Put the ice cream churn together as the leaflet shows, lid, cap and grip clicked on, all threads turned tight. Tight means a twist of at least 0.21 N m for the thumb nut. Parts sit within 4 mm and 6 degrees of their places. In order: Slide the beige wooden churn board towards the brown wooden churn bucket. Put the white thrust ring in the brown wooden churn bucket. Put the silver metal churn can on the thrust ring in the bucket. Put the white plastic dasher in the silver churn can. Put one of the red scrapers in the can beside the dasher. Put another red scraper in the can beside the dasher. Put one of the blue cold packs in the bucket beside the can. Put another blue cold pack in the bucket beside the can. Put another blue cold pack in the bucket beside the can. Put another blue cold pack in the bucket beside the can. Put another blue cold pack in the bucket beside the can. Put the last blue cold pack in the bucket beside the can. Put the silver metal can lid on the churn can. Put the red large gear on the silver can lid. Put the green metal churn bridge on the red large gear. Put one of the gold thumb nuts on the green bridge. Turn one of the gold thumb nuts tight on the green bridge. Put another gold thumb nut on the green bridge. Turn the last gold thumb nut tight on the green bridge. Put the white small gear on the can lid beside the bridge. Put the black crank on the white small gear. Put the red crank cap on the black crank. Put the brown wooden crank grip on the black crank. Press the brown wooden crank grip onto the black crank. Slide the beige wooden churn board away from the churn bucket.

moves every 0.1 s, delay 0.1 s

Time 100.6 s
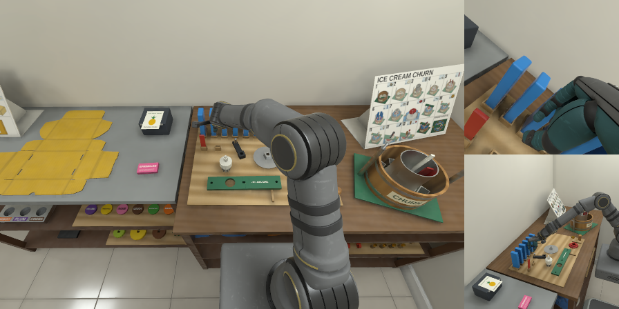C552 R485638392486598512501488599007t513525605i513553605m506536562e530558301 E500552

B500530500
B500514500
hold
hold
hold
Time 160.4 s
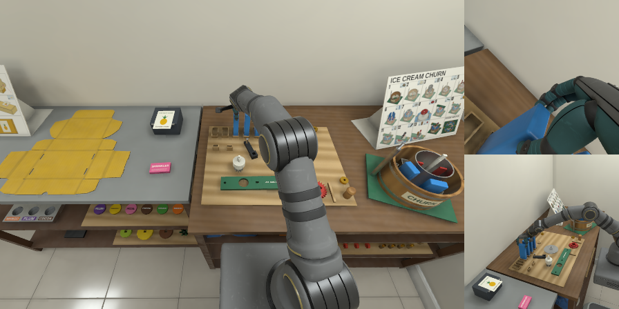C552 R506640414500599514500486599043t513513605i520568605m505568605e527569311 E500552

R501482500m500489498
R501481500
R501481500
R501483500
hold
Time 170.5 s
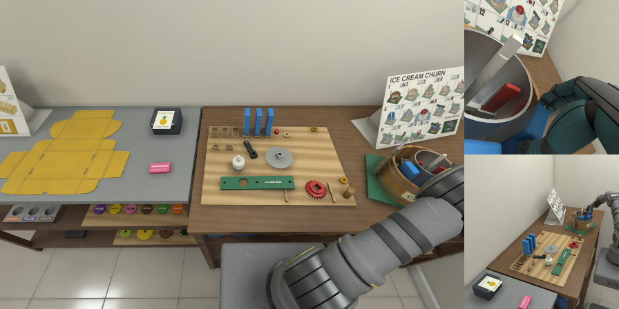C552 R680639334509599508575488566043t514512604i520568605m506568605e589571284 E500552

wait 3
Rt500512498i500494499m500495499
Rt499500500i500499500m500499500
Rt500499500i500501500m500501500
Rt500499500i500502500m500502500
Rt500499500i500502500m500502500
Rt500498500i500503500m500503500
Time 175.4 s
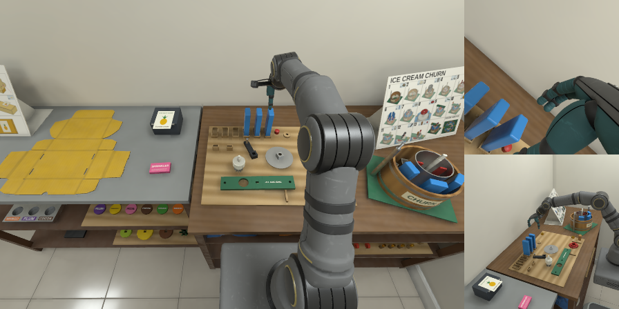C552 R534617407501600501509499600065t513500605i520578605m506578605e539558302 E500552

R457529522500493500500
R473526514
R489519506
hold
R500503500500500501500
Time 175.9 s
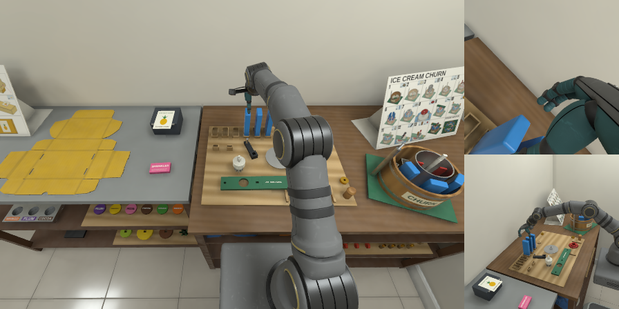C552 R517630415501600500501500600065t513500605i520578605m506578605e533569312 E500552

hold
hold
hold
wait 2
R502500499
hold
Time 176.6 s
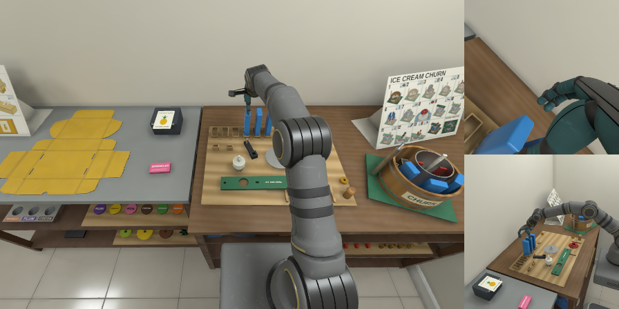C552 R517631415500600500501500600065t513500605i520578605m506578605e533569313 E500552

hold
hold
R502506501
R502513501500499500500
R502518501
R501518500
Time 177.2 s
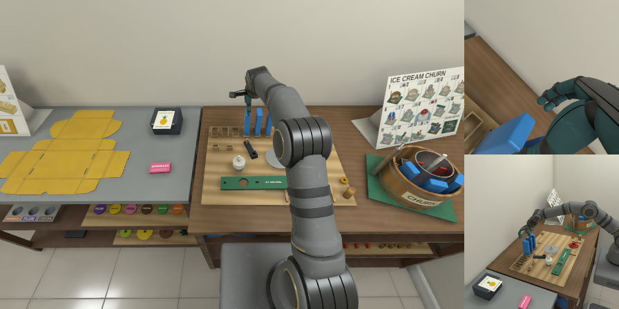C552 R518632415500600500500500600065t513500605i520578605m506578605e533570313 E500552

R501517500
R501516500
R501510500
R501505500
hold
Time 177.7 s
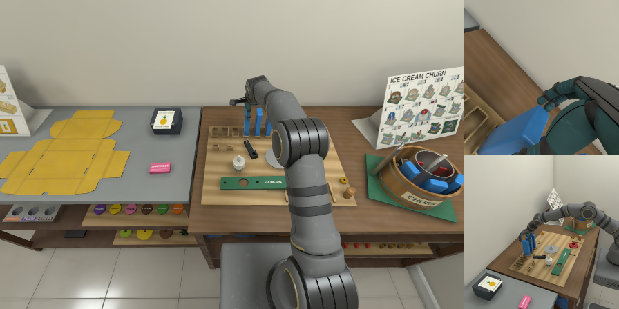C552 R518639415500600500500500600065t513500605i520578605m506578605e533572314 E500552

hold
hold
Rt500502500i500497500m500497500
Rt500508500i500491500m500492500
Rt500511500i500487500m500488500
Rt500511500i500489500m500488500
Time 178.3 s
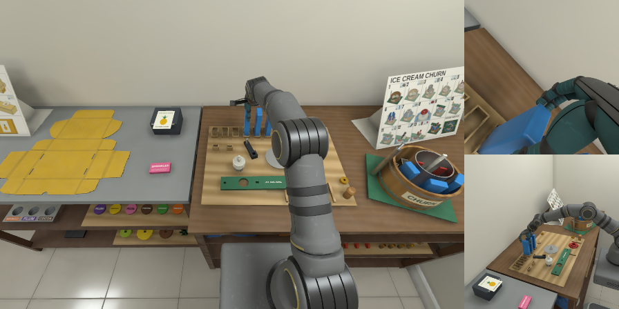C552 R518640415500600500500500600055t513505605i520572605m506573605e533572314 E500552

Rt500509500i500495500m500495500
Rt500501500i500499500m500499500
Rt501510499i499495500m499496499
Rt501518497i499491498m499491497
R500499500t501521496i499489498m499490497
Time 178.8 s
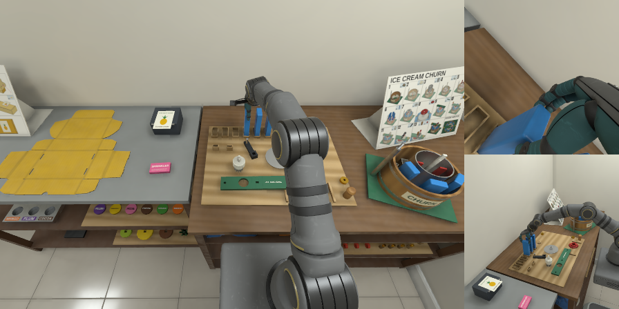C552 R518640415500600500500500600044t513510605i520567606m505567605e533572314 E500552

R500493500t501522496i499487498m500488497
R500487500
R501482500
R501481499t501523495
R501481500
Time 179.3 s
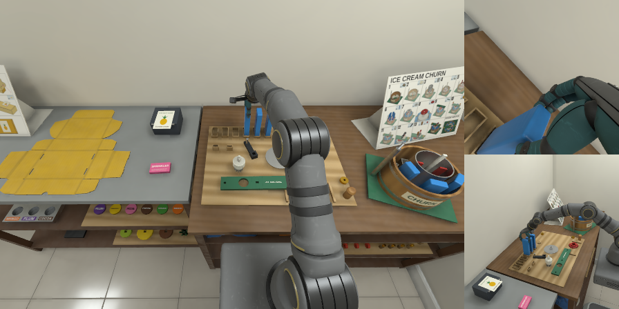C552 R518636415500600500500500600043t513510605i520565605m506566605e533571314 E500552

R501482499
R501487500
hold
hold
hold
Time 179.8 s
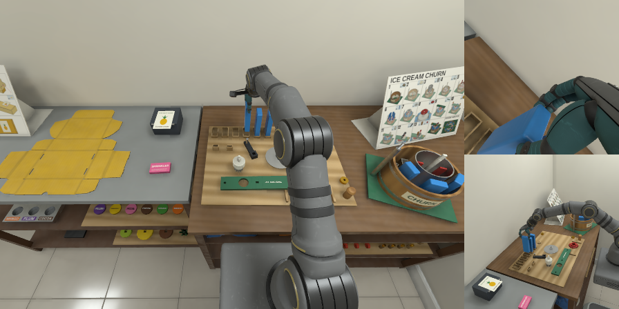C552 R518631415500600500500500600043t512511604i520566605m506566605e534569313 E500552

hold
R501488497
R501475494
R502456491
R503443488
R503434486
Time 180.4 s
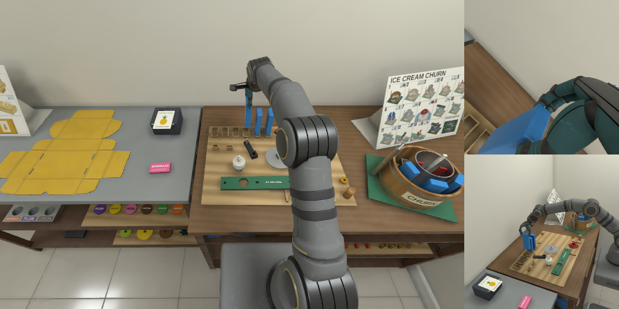C552 R518622413500600500500500600043t512511604i520566605m506566605e534567310 E500552

R503432485
R502432485
R503432486
R504432485
R507435484500501500500
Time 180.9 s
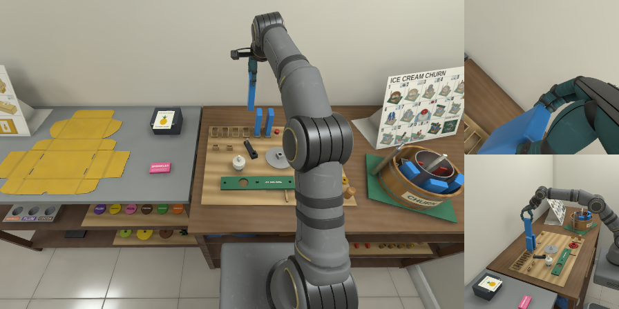C552 R519592407500600500500500600043t512511604i520566605m506566605e535561305 E500552

R520444481500504500500
R536457478500507500500t503523496
R551474476500510500500
R560488475499511500500
R564496475499512500500
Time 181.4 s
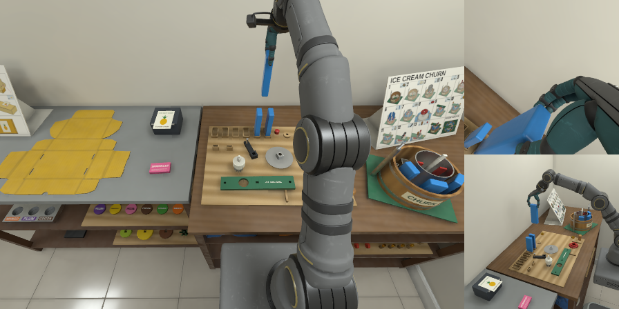C552 R529573399500600501507499600043t513510604i520566605m506566605e538557301 E500552

R565499475500513500500
R565499475500513500500
R565499475500513500500
R565499476500512500500
R565500476500513500500
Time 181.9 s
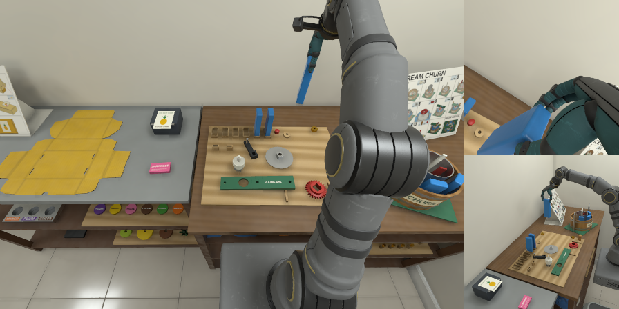C552 R560572387500600501527499596043t513510604i520566605m506565605e544549288 E500552

R565500476500513500500
R565499476500513500500t501523496
R564499476499512500500
R564499475499512500500
R564500475500513500500
